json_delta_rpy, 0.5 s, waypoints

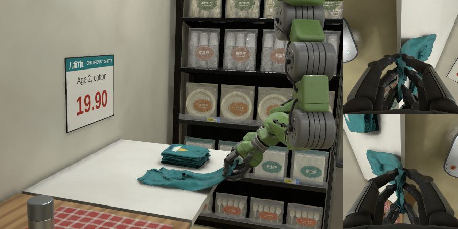R 277 -56 77, 64 12 -76, -77 0 -64, 0, tips 18 -8 148, 18 8 148, -18 8 148, -18 -9 148. L 276 54 77, 64 -12 -76, 77 0 64, 0, tips 19 7 148, 18 -9 148, -18 -7 149, -18 10 148. Base. Camera 55 1399 544, 30 -93 -19, -95 -32 3

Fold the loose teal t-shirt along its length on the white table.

{"right": {"position": {"x": -7.6, "y": -0.4, "z": 28.7}, "rotation": {"roll": 0.0, "pitch": 7.1, "yaw": 0.0}, "thumb": {"thumb_x": 0.1, "thumb_y": 18.0, "thumb_z": -9.0}, "index": {"index_x": 0.0, "index_y": -24.8, "index_z": -13.1}, "middle": {"middle_x": 0.0, "middle_y": -24.0, "middle_z": -13.1}, "ring": {"ring_x": 0.0, "ring_y": 23.2, "ring_z": -12.5}}, "left": {"position": {"x": -7.4, "y": 0.5, "z": 27.7}, "rotation": {"roll": -0.1, "pitch": 7.1, "yaw": 0.1}, "thumb": {"thumb_x": 0.0, "thumb_y": -17.9, "thumb_z": -9.0}, "index": {"index_x": 0.0, "index_y": 26.0, "index_z": -13.0}, "middle": {"middle_x": 0.0, "middle_y": 26.7, "middle_z": -14.1}, "ring": {"ring_x": 0.0, "ring_y": -26.7, "ring_z": -13.8}}}
